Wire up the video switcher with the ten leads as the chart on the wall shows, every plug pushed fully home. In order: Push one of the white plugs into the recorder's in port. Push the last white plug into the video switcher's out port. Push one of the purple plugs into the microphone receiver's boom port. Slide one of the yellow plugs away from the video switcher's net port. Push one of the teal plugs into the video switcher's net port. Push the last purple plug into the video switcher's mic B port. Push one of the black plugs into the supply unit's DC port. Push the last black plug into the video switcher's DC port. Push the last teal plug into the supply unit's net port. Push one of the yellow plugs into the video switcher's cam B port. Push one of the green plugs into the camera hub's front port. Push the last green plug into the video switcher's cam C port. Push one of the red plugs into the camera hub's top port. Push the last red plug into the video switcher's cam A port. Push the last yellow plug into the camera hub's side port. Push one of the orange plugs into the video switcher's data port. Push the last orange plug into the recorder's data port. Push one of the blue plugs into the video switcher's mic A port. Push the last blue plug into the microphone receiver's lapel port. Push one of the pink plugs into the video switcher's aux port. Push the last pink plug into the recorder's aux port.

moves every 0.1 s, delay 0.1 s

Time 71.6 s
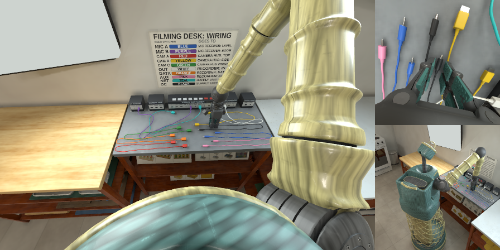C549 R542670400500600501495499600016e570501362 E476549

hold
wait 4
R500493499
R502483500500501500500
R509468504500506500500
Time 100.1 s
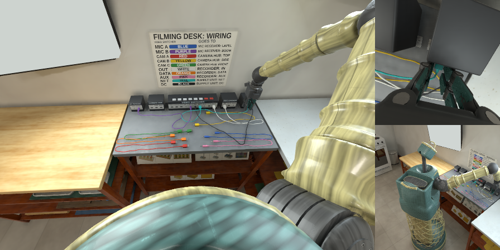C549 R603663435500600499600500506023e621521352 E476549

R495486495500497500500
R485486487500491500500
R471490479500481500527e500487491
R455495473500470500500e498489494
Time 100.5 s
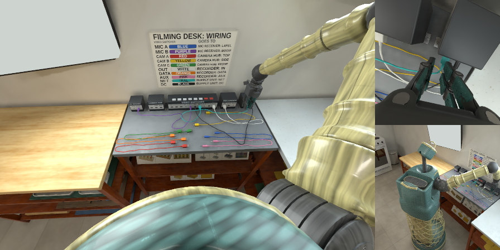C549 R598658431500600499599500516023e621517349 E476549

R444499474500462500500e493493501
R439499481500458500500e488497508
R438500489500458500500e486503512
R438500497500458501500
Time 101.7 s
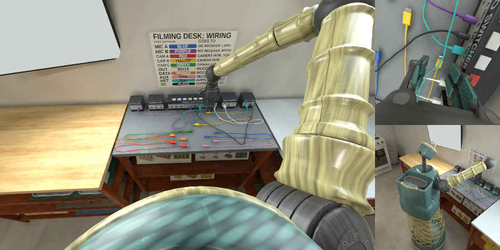C549 R536658428501600500494500600050e601521364 E476549

hold
hold
R500500500500500500460
R499500499500500500460
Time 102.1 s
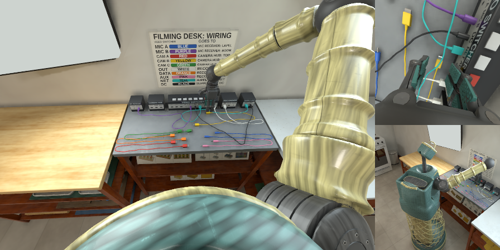C549 R536658428500600500495500600050e601521364 E476549

R499499499500500500460
R500499500500500500464
R501500500
R500500499
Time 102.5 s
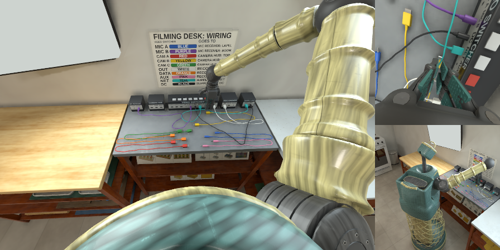C549 R537658428500600500495500600000e601521364 E476549

R499499501501500500500
R499499507505500500500
R499500513508499500500
R499502512508499500500
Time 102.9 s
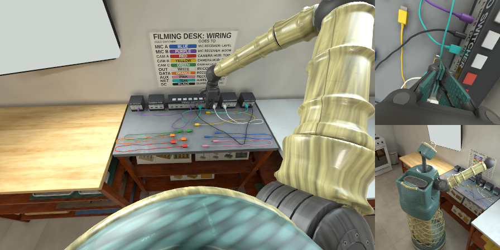C549 R536658430500600505494495600000e600520364 E476549

R499505508506500501500
R500509504
R500512500
R500512496498500499500
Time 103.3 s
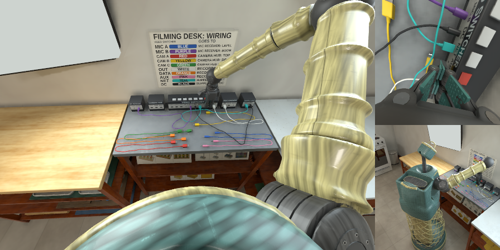C549 R536661433499599511494489599000e598520365 E476549

R500510492494500499500e503512505
R500508490492500500500
R501507490493500500500
R500504493496500500500
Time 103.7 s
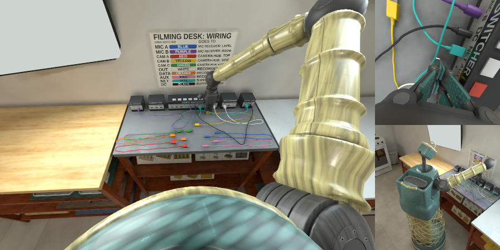C549 R537666430500600503494497600000e598525367 E476549

R499502497498500500527
hold
hold
hold
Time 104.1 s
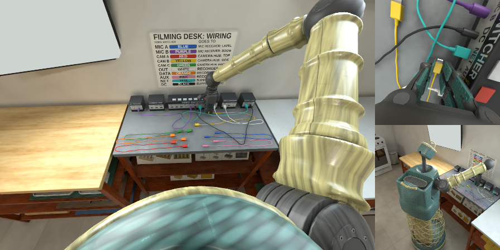C549 R537667429500600500494500600027e599527368 E476549

R499500499
R499505499
R500510500
R500509500
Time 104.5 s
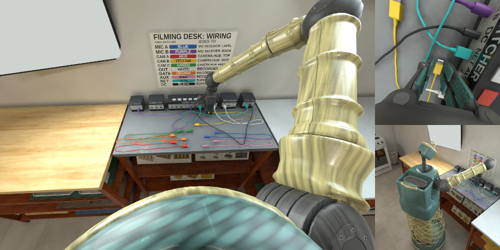C549 R537669429500600500494500600027e598527368 E476549

R500505500
hold
hold
R499499499501500500473
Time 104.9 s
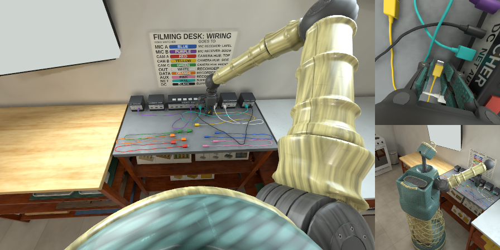C549 R537671429500600500494500600027e597528369 E476549

hold
hold
R500500500
hold
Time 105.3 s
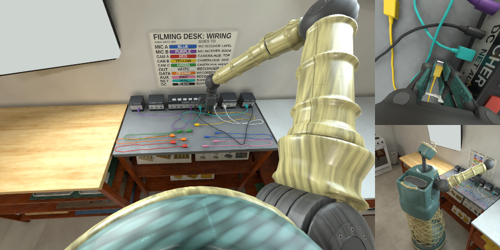C549 R537671429500600500494500600017e597528369 E476549

hold
R498499495
R496498491
R493498486
R492499484e497495499
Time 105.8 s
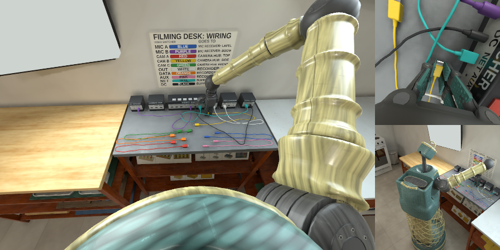C549 R536670426500600501494499600017e597527368 E476549

R493500487e498497499
R496500493499500500510
R499500497499500500508
hold
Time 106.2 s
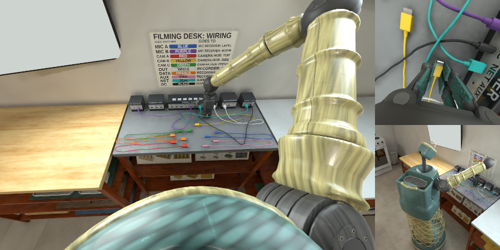C549 R533670422500600500494500600022e596525368 E476549

hold
hold
R505500500
R510500500
R509499500
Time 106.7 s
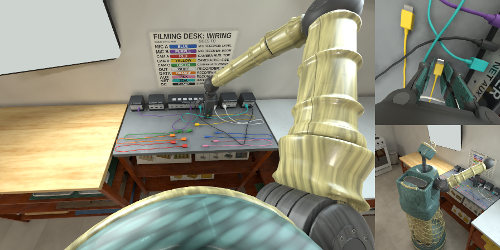C549 R535671422500600500494500600025e597525368 E476549

R504499500
R501500500
hold
R500500499500500500475
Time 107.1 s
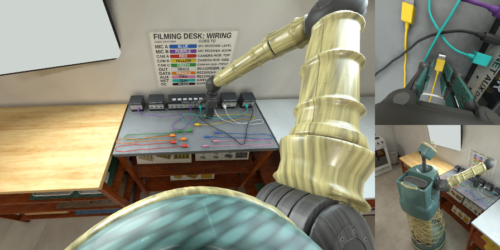C549 R537670422500600500494500600025e599525367 E476549

hold
hold
hold
hold
hold
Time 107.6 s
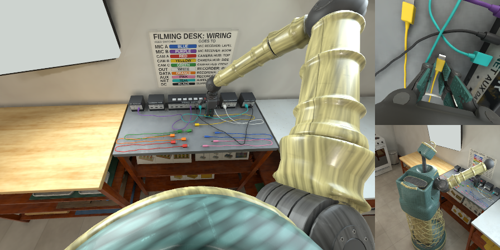C549 R537671422500600500494500600017e599525367 E476549

R500491500
R498480500500502500500
R490466499500508500500e500480491
R479457499500516499500e491474491
R466462501500527499500
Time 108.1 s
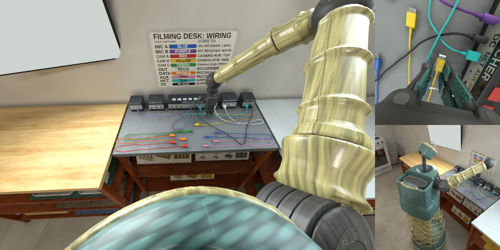C549 R535663422499600500499500600017e599520364 E476549

R455475501500537500500
R451488501500541501500
R450495502500542501500e442484507
R450499501500542501500e440488506
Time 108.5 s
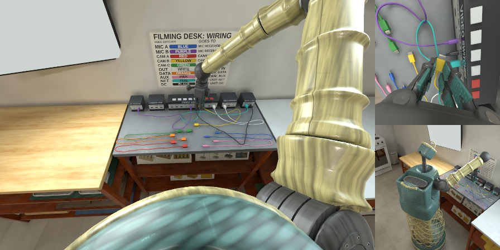C549 R518651422500600501549500587017e582509364 E476549

R449500501501542501500e437489503
R449499501501542500500e437491499
R452500501501539500500
R462505502501531501500
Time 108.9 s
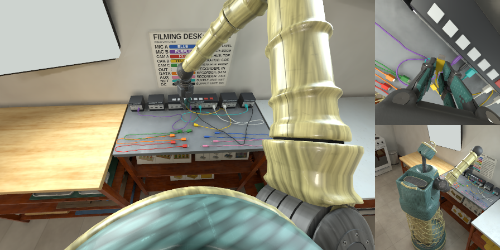C549 R495651423500600501592499540017e554504366 E476549

R475511502500522501500
R488521504500512501500
R496529505
R500525504
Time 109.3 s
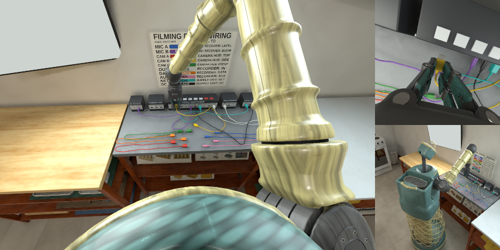C549 R483656424500600502600500506017e536506366 E476549

R500517502
R500507501
R500501501
hold
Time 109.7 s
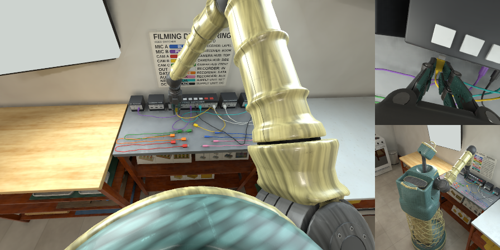C549 R483664425500600502600500505017e534512369 E476549

hold
hold
R500500501
R500500502
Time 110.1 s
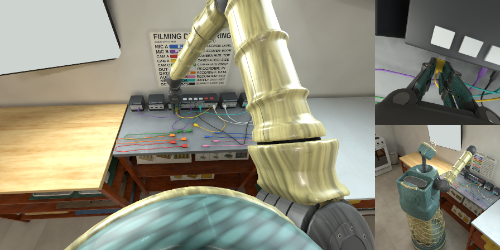C549 R483664426500600502600500506017e534512369 E476549

R500500504
R500500506
R499500507
R499500507
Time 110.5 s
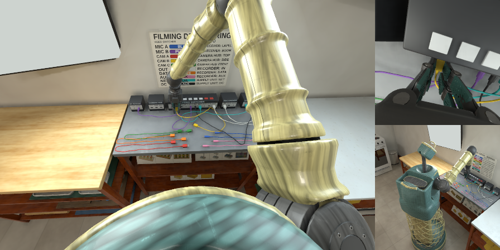C549 R483664427500600502600500506017e534513370 E476549

R499500509
R499501510
hold
hold
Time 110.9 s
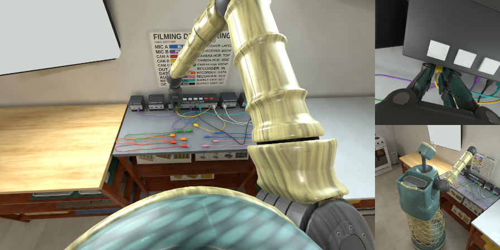C549 R483664430500600501600500505017e534515371 E476549

R500501503e503502502
R500501501
R500501499
R500501498
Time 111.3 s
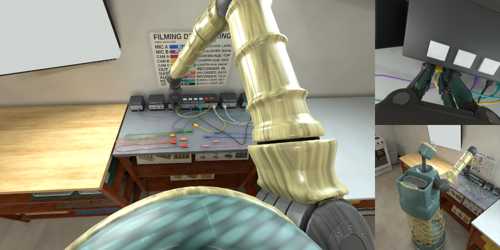C549 R483664430500600502600500505017e535515371 E476549

hold
hold
R500500498499500500510
R500500498499500500506
hold
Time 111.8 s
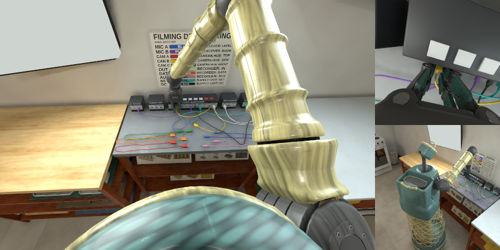C549 R483664429500600502600500505017e535514371 E476549

hold
hold
hold
R500497500
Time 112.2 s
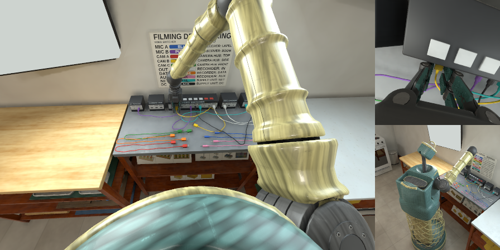C549 R483664429500600502600500505023e535514371 E476549

R499491500
R500486494500503500500
R501485485500509500500
R501488476500520500527
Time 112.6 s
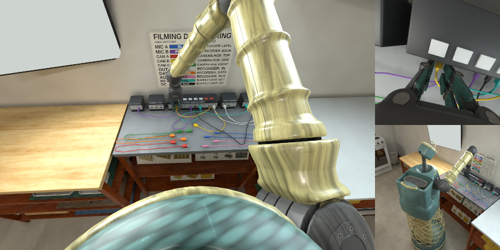C549 R483661428500600501600500504023e536512369 E476549

R501494467500531500500
R501498462499539500500e470476478
R502499461499543500500e469479477
R503499462499544500500e467481476
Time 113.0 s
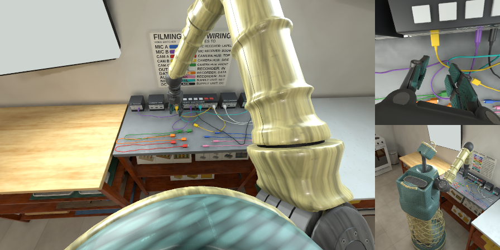C549 R484658415500600501592501461050e526501361 E476549

R502499462499544500500e468483476
R501499462499543500500
R502500462499543500500
R502500467500538500500
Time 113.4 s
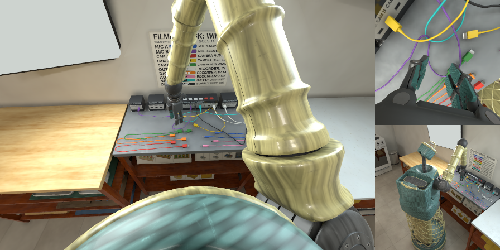C549 R485658398500600501547500412050e512493350 E476549

R502500475500529500500
R501500484499518500500
R501501493499508500500
hold
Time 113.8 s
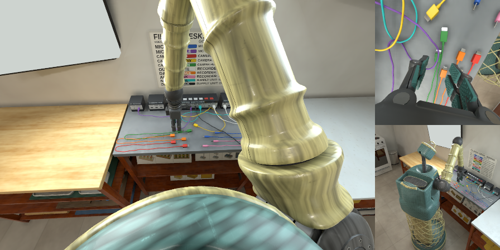C549 R486658386500600500503500400050e503489343 E476549

R499500500500500500500
hold
hold
hold
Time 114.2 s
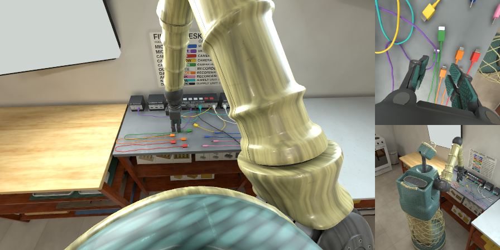C549 R486658386500600500500500400050e503489342 E476549

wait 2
R500501500
hold
R500500500
hold
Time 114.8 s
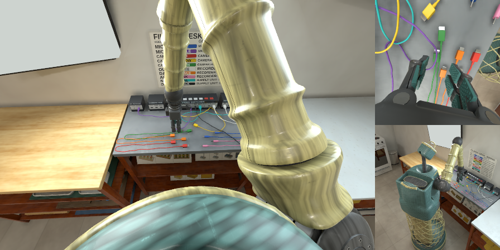C549 R486658386500600500501500400050e503490342 E476549

hold
R500504492500505500481
R501510486500510500500
R501516486500509500500
R501519492500506500500
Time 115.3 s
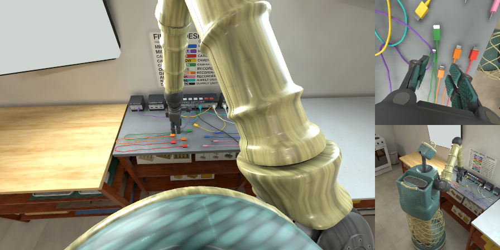C549 R486660383500600500493500400050e501490342 E476549

R500516498
R500510502500501500500
R499504509
R499501515
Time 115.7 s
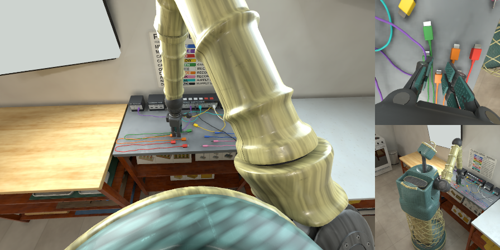C549 R486667381500600500488500401031e498495345 E476549

R499500517
R500501516e507504508
R500503509e506504507
R500505503e501505504
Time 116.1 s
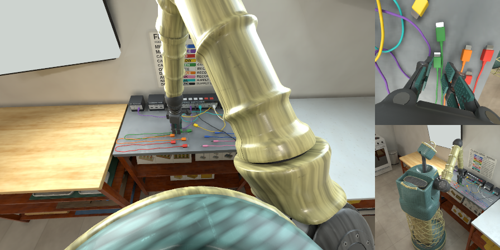C549 R486668388500600500488500401031e500497348 E476549

R500506499e498505503
R500505499e498504503
R500503500e499502502
Re500501500
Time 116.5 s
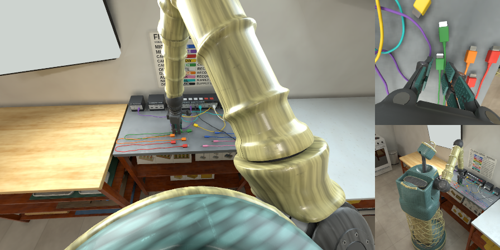C549 R486670389500600500488500401031e500500350 E476549

hold
R500500500500500500469
hold
hold
